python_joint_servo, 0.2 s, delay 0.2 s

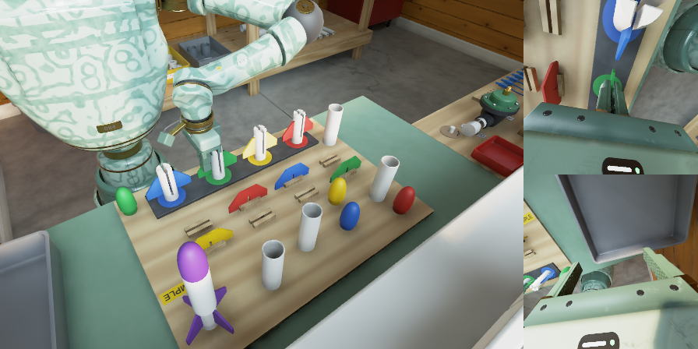R joints 115 51 -101 106 -114 108 -161, 477 -255 249, 0 0 -100, 0 -100 0, 110. L joints 87 50 -104 131 97 -93 31, 343 187 77, 0 0 -100, -99 -15 0, 3. Torso joints 306. Base. Camera 910 68 620, -63 30 -71, 43 90 1
right.servo_j([2.000, 0.897, -1.771, 1.848, -1.996, 1.877, -2.811])
right.gripper.move(0.110)
left.servo_j([1.525, 0.872, -1.822, 2.291, 1.701, -1.631, 0.538])
left.gripper.move(0.003)
torso.move(0.306)
base.move(0.000, 0.000, 0.000)

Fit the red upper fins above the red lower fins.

right.servo_j([2.001, 0.897, -1.771, 1.847, -1.995, 1.879, -2.811])
left.servo_j([1.517, 0.875, -1.822, 2.284, 1.696, -1.622, 0.525])
left.gripper.move(0.021)
